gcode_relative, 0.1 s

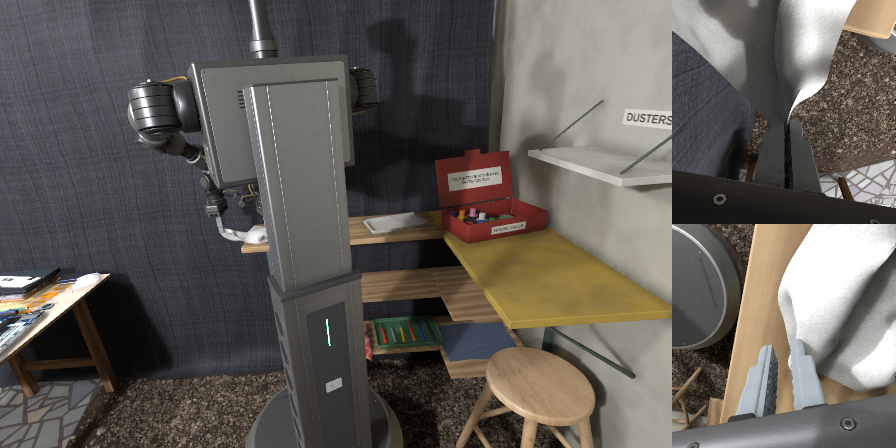R 461 -22 46, 0 0 -100, 100 6 0, 13. L 573 147 56, 0 0 -100, -91 42 1, 3. Base. Camera -852 238 548, 86 -36 -36, -42 -90 -8

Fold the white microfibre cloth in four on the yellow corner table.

T1 G91 G1 X-1.2 Y0.0 Z-4.9 A0.0 B0.0 C-0.2 S13.4
T2 G91 G1 X0.0 Y0.0 Z0.0 A0.0 B0.0 C0.0 S1.6
